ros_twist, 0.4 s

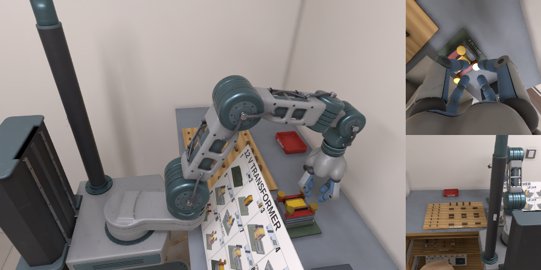R 621 -22 149, 0 -1 -100, 14 -99 1, 33, tips 0 -26 157, 26 0 157, 0 26 158, -26 0 157. Base. Camera 186 -508 764, 13 79 -60, 99 -15 2

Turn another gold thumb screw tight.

twist: {linear: {x: 0.000, y: 0.024, z: 0.009}, angular: {x: 0.01, y: 0.02, z: 2.16}}
gripper: {position: 0.033}
thumb: {thumb_x: 0.000, thumb_y: 0.000, thumb_z: 0.000}
index: {index_x: 0.000, index_y: 0.000, index_z: 0.000}
middle: {middle_x: 0.000, middle_y: 0.000, middle_z: 0.000}
ring: {ring_x: 0.000, ring_y: 0.000, ring_z: 0.000}
cmd_vel: {linear: {x: 0.000, y: 0.000}, angular: {z: 0.000}}
